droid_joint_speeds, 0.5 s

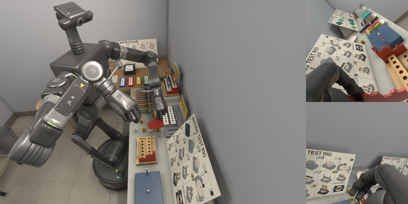R joints 91 69 -54 127 72 -104 72, 398 -303 466, 11 7 -99, 93 -35 7, 13, tips 15 33 124, 24 61 125, 7 61 125, -10 40 66, -21 39 60. L joints 64 31 -82 106 54 -44 12, 440 -35 184, 15 -14 -98, -41 89 -19, 1, tips 14 -37 125, 23 -51 126, 7 -54 125, -10 -42 56, -22 -41 51. Torso joints 385. Base. Camera 599 -689 928, -21 71 -67, 97 25 -4

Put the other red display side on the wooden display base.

[0.00, 0.00, 0.00, 0.00, 0.00, 0.00, 0.00, 0.87, 0.000, 0.000, 0.000, 0.000, 0.000, 0.000, 0.000, 0.000, 0.000, 0.000, 0.000, 0.000, 0.000, 0.000, 0.000, -0.48, -0.09, 0.02, 0.20, -0.88, -0.02, 0.43, 1.00, 0.000, 0.000, 0.000, 0.000, 0.000, 0.000, 0.000, 0.000, 0.000, 0.000, 0.000, 0.000, 0.000, 0.000, 0.000, 0.000, 0.000, 0.000, 0.000]
